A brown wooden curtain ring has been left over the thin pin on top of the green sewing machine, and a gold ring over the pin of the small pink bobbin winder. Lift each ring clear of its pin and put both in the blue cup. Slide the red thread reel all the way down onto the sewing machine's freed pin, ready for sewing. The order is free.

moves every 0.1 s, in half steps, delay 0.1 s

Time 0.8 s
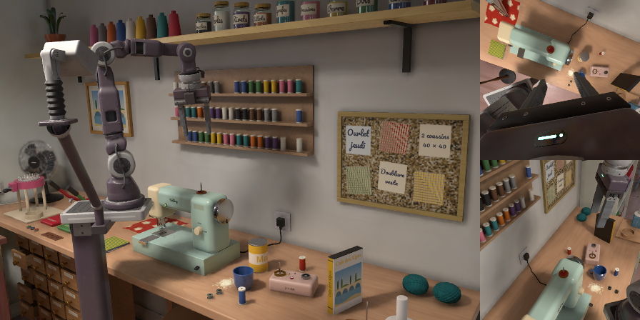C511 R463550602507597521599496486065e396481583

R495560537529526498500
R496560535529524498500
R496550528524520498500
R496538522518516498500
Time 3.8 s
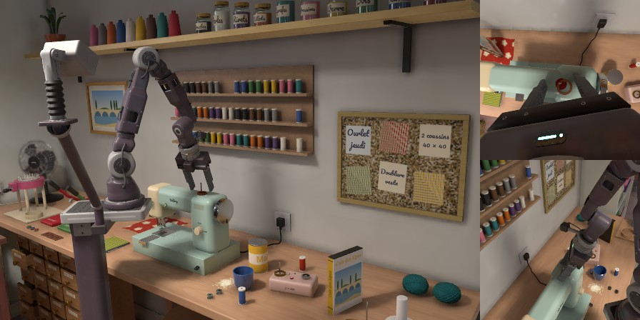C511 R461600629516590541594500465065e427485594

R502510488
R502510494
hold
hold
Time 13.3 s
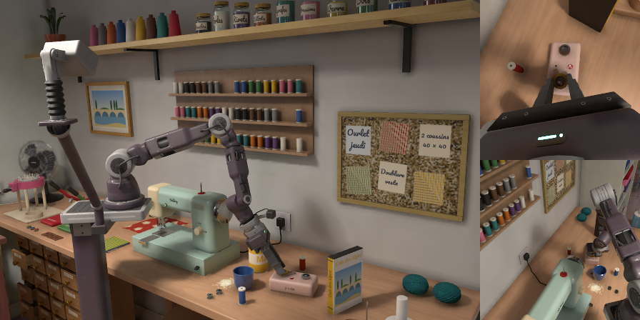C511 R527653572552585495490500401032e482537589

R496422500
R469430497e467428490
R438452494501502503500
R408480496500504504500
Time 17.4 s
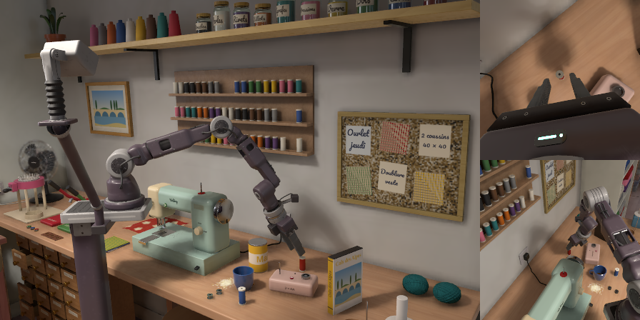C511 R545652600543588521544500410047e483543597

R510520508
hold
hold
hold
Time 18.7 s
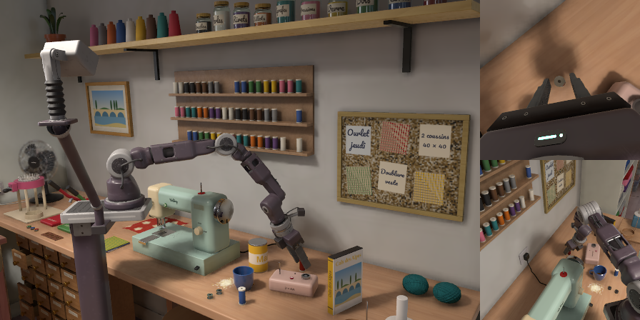C511 R549664601543588521544500410047e485556598

hold
R500500500500500500460
R500500500500500500460
R500500500500500500460
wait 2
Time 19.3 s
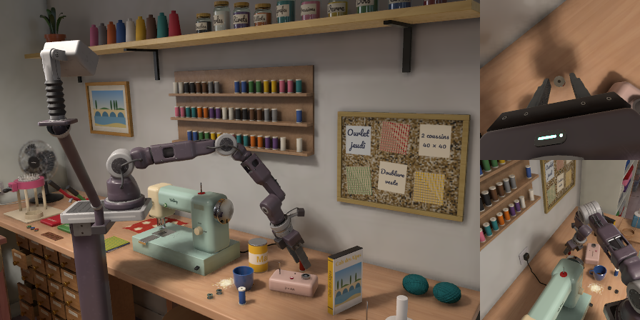C511 R549664601543588521544500410030e485555598

R500500500500500500470
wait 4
R500488500
R500472500
R500444500
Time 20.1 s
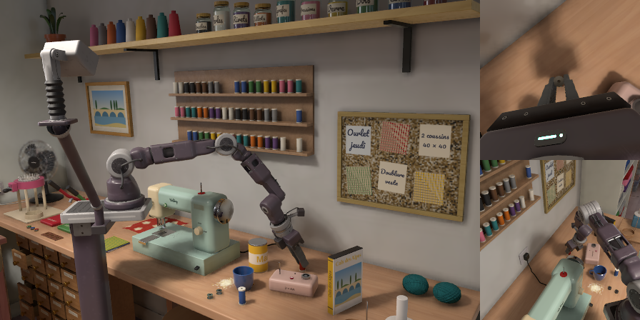C511 R549662601543588521544500410020e485553598

R499420502
R495402502
R490392503e469416527
R482390504
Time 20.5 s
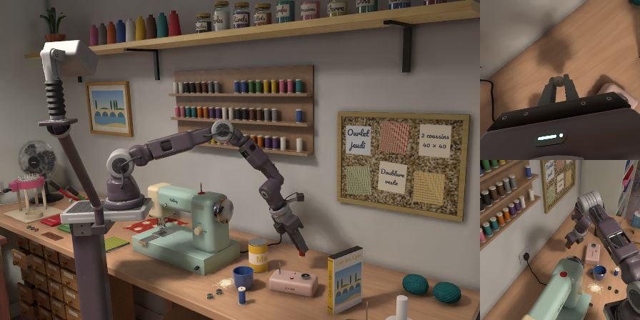C511 R548645602543588521544500410020e481537601

R471392509
R457398514499490502500
R444404520499480502500
R430414523502476501500
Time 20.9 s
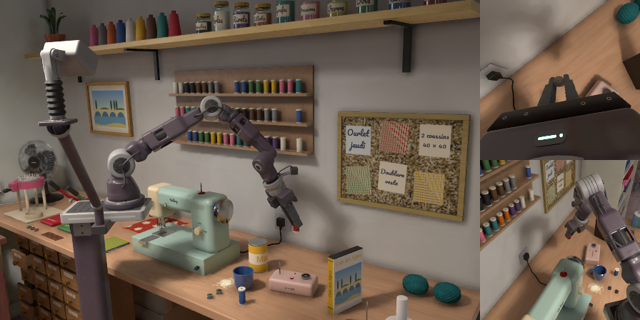C511 R541623604542588522547499412020e471519604

R418426525502474501500
R409434528499474502500
R404440531499474502500e432434500
R401446532499472502500
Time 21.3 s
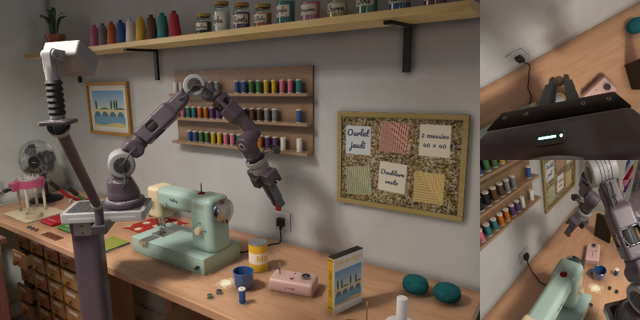C511 R524608609538588529562499421020e457502602

R402448530501472503500
R399452531501474503500
R397454530501474503500
R395456532499474502500
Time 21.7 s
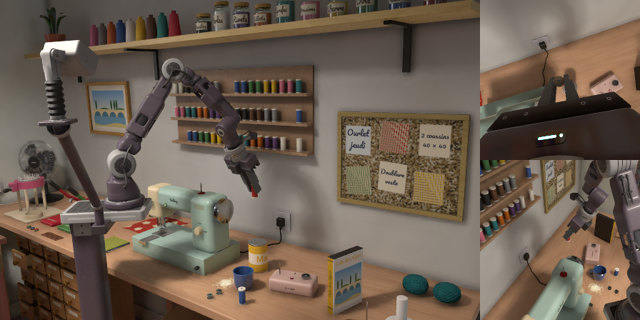C511 R504597615532588536575499434020e440491599

R397458532499474502500
R394460533499474502500
R395464532499472502500
R397468530501472503500
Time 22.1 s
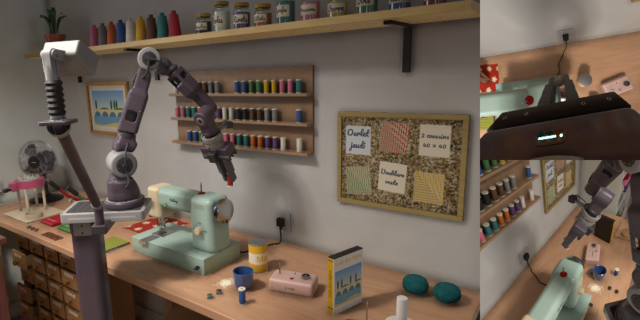C511 R482588622525588541586499448020e422483594

R404472531501472503500
R420480526499478502500
R441490521499486502500
R464504517
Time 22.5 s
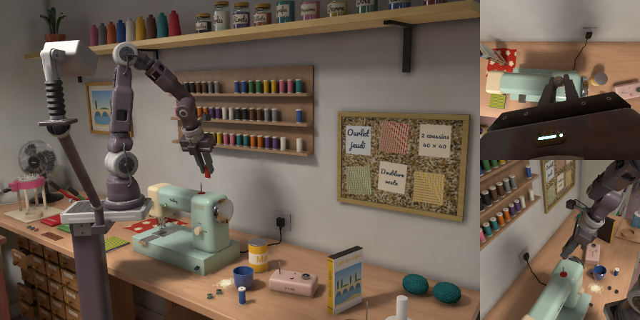C511 R464583627518588544593499463020e409481588

R484514513
R495512507
hold
hold
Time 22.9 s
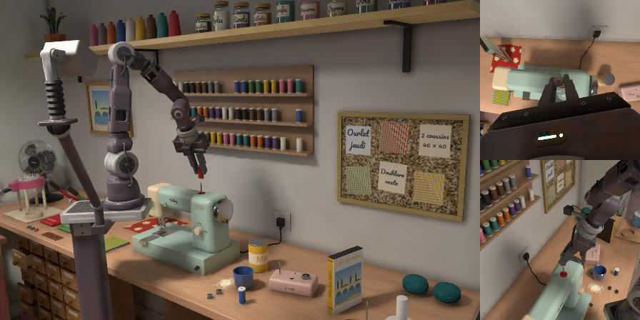C511 R461585629517588544594500465020e410481589

R499510502
R499520502
R500522500
R501520498
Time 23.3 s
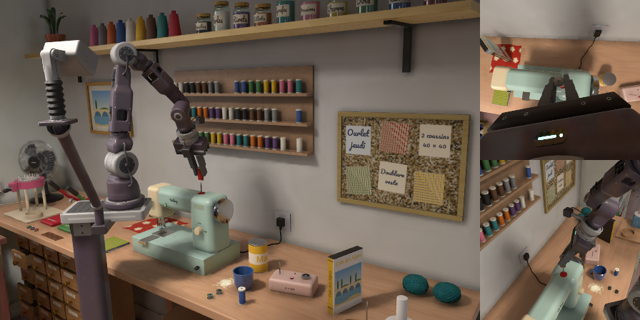C511 R461588630517588545594500465020e412481591

R500526500
R500532500
R500536500
R500536500
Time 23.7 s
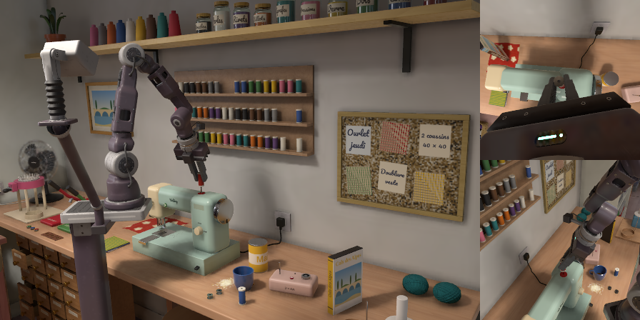C511 R461593629517588544593500465020e419483594

R498530499
R498520499
R501510498
hold
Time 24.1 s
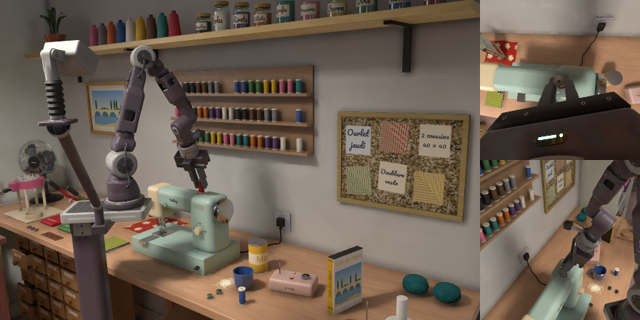C511 R461598629517588545593500465020e424484596

hold
R500506500498500499530
hold
hold
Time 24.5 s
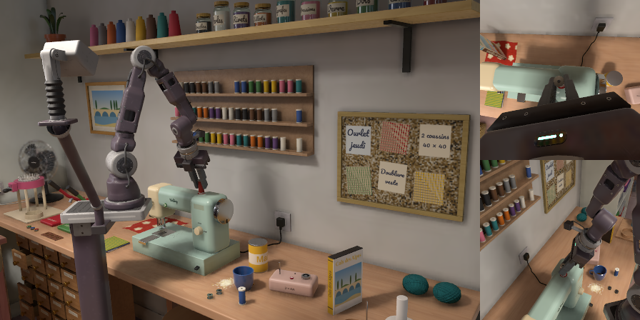C511 R461598629517588545594500465020e424484596

hold
hold
hold
hold
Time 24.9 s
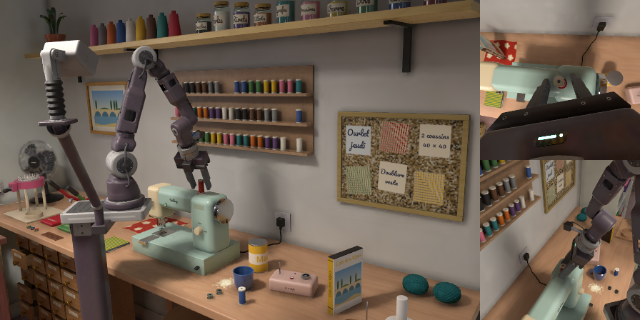C511 R461599629517588545594500465050e425484596

R500490496
R498478493
R496458488
R494440483
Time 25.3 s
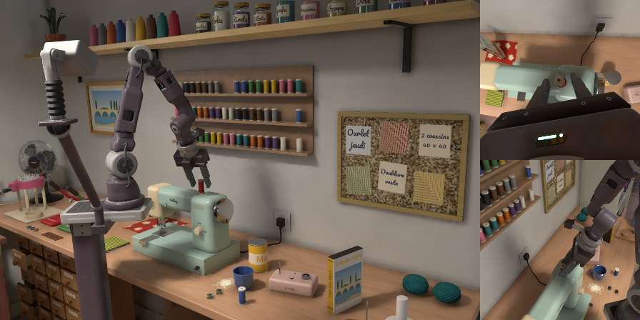C511 R460594628517588545594500465050e419483594

R492432480
R492432480
R493448485
R495466490
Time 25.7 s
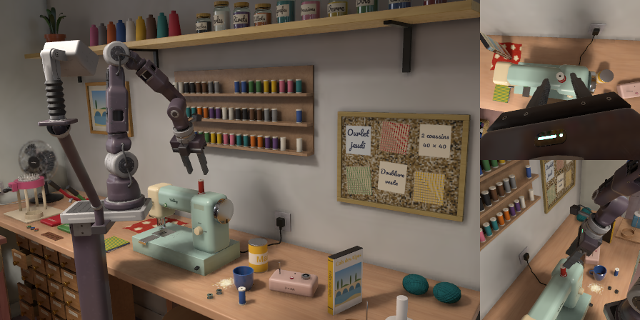C511 R459581624517588545594500465050e404481584

R498486495
R501496498
hold
hold
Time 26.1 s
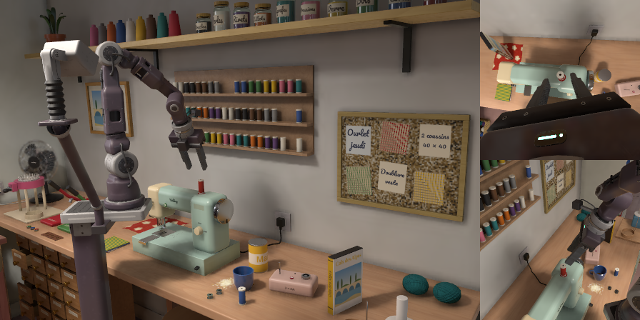C511 R459579623517588544594500465050e402481583

hold
hold
hold
hold
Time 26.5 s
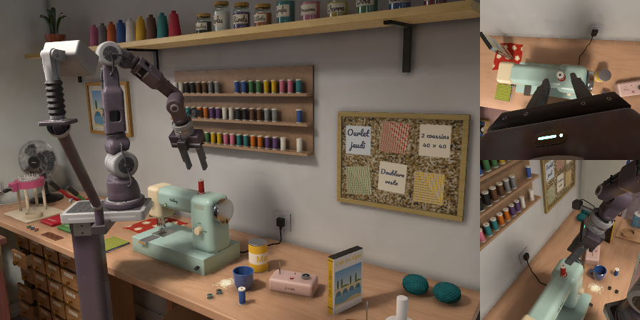C511 R459579623517588544594500465050e402481583

hold
hold
hold
hold
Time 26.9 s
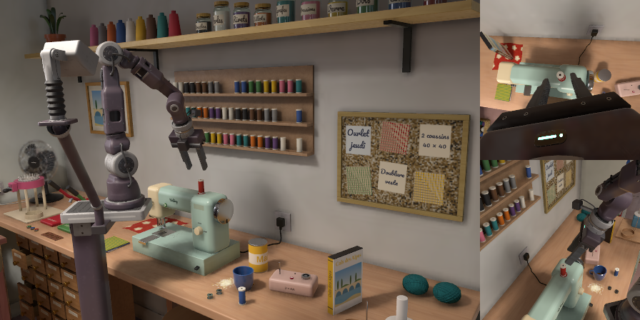C511 R459579623517588544594500465050e402481583

done
